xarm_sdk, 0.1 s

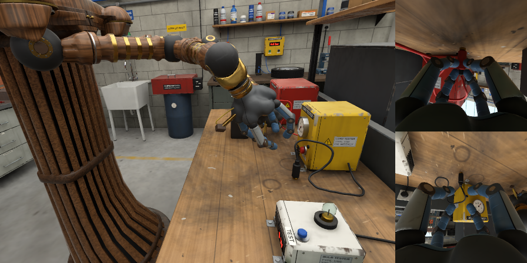R 770 -209 178, 52 24 -82, 21 89 40, 49, tips 0 -35 179, 35 0 179, 0 34 179, -35 0 179. L 852 265 60, 34 76 -55, -76 -12 -64, 21, tips 0 20 179, 20 0 179, 0 -21 180, -21 0 179. Camera 653 -813 442, -17 91 -38, 98 16 -6
right.set_servo_cartesian([769.5, -209.1, 178.0, 153.9, 24.6, 155.0])
right.set_gripper_position(214)
right.move_thumb(0.0, -34.7, 178.7)
right.move_index(34.6, -0.2, 178.7)
right.move_middle(0.2, 34.1, 179.0)
right.move_ring(-35.0, -0.2, 178.8)
left.set_servo_cartesian([852.3, 264.9, 60.2, -130.7, 32.7, -48.8])
left.set_gripper_position(92)
left.move_thumb(0.0, 20.3, 179.3)
left.move_index(19.8, 0.1, 179.1)
left.move_middle(0.3, -20.5, 180.4)
left.move_ring(-21.3, -0.3, 179.4)

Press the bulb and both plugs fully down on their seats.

right.set_servo_cartesian([769.4, -209.0, 177.9, 153.9, 24.6, 155.0])
right.set_gripper_position(215)
right.move_thumb(0.0, -34.8, 178.7)
right.move_index(34.7, -0.2, 178.6)
right.move_middle(0.2, 34.5, 178.3)
right.move_ring(-35.2, -0.8, 178.3)
left.set_servo_cartesian([852.5, 265.5, 62.1, -130.6, 32.7, -48.6])
left.set_gripper_position(83)
left.move_thumb(0.0, 19.3, 178.4)
left.move_index(19.6, 0.0, 179.0)
left.move_middle(-3.7, -19.0, 179.9)
left.move_ring(-18.8, -2.8, 178.6)
